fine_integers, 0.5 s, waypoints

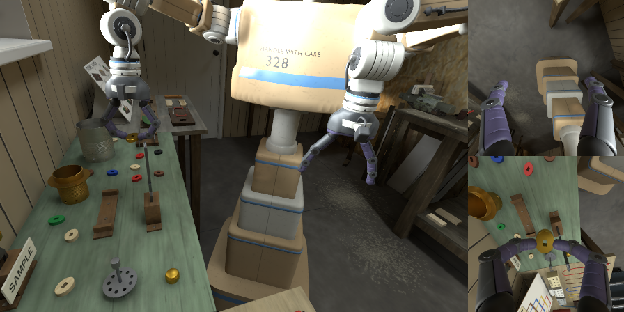R 434 -359 203, 7 2 -100, -25 97 0, 23, tips 0 -22 129, 0 18 130. L 392 117 189, 0 0 -100, 0 -100 0, 126, tips 0 75 146, 0 -74 147. Base. Camera 875 -28 454, -86 -16 -48, -23 97 8
43401,-35881,20330,-3907,30453,172,2346,0,-2224,12928,0,1782,13016,39219,11729,18948,-31396,1,35,12610,0,7457,14601,0,-7408,14653,0,0,0

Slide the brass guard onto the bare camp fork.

46870,-30294,23552,-8343,29621,320,885,0,-1630,12625,0,757,12575,39239,11766,18936,-31411,0,14,12610,0,7458,14601,0,-7409,14653,1,-2,-2
